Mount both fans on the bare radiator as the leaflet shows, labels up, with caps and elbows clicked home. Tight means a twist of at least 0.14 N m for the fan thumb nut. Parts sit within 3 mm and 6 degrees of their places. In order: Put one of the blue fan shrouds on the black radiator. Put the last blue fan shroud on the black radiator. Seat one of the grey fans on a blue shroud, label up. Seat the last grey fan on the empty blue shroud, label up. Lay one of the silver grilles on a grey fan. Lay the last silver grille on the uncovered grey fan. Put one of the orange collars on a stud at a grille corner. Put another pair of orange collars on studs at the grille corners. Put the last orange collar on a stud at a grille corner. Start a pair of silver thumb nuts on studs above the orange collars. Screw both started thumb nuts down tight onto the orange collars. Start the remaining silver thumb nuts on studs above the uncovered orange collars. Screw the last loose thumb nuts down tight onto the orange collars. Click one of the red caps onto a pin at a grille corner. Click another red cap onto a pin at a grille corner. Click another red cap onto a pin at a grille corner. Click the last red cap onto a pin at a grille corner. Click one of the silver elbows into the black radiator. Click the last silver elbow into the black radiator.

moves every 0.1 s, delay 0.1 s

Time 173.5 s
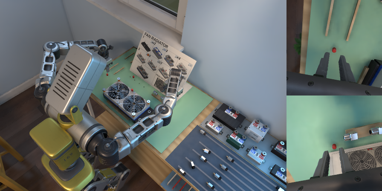C552 R547775460500600500428500569024e525717392 L439775520500600500572500430024e374706491

hold
hold
R500506500 L501505500
R500511501 L501511500
R500517501 L501517500
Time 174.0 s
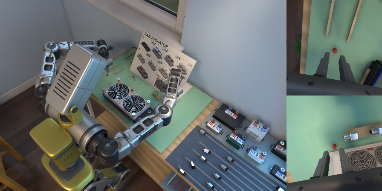C552 R547776460500600500428500569024e525717392 L439776520500600500572500430024e374707491

R500519501 L501519500
R500518500 L500518500
R501514500 L500513500
R500507500 L500507500
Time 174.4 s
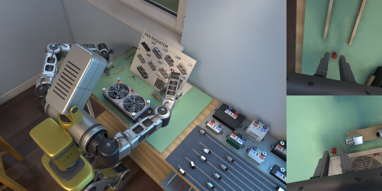C552 R547783460500600500428500569024e523721393 L439783520500600500572500430024e375710492

hold
R500500500
hold
R500500500500500500476 L500500500500500500476
hold
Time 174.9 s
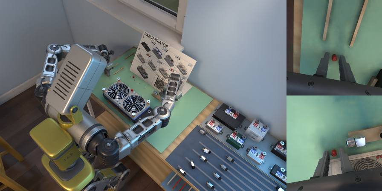C552 R547785460500600500428500569024e523722393 L439785520500600500572500430024e376710492

hold
hold
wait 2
L501493498
L502486495500501500500
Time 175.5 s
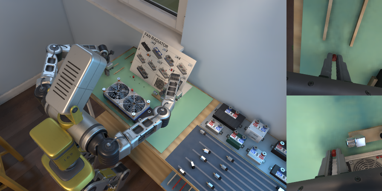C552 R547785460500600500428500569011e523722393 L439785520500600500572500430011e376710492

L506477484500508500500
L510473471499516500500
L514469458500525500500e500484499
L516467451500531500500e503484499
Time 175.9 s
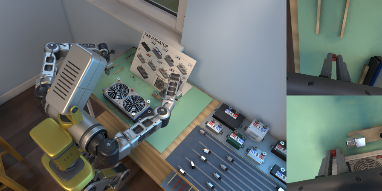C552 R547785460500600500428500569011e523722393 L441777514500600500563500423011e374707491

L516468451499533500500e507485499
L515473456499530500500e509488499
L513480463499525500500e511489499
L511488466499523500500
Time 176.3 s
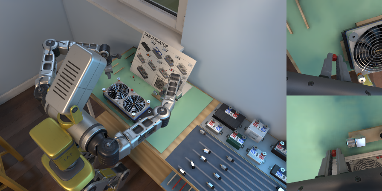C552 R547785460500600500428500569011e523722393 L447765496500600500528500404011e376701491

L513495461500527500500
L517498452500532500500
L520500444500537500500
L520501441499540500500
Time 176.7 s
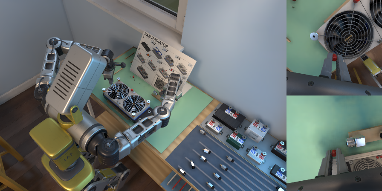C552 R547785460500600500428500569011e523722393 L454760477500600500483500401011e383698491

L518501445499537500500
L515502454500530500500e535495493
L511505469500518500500
L506507482499508500500
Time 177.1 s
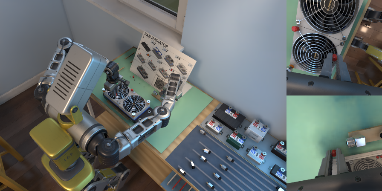C552 R547785460500600500428500569011e523722393 L462761454500600500436500424011e399697489

L503506492
L501503497
L500501500
hold
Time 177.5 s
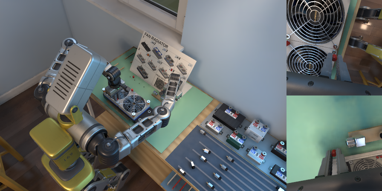C552 R547785460500600500428500569011e523722393 L463763449500600499430499428011e403697488

hold
hold
L500504500
L500508500
L500510500
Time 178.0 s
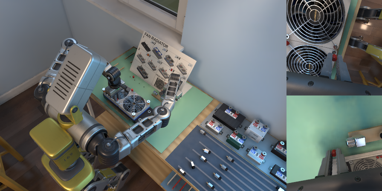C552 R547785460500600500428500569011e523722393 L463764449500600499430500428011e403698488

L500509500
L500509500
L500508500
hold
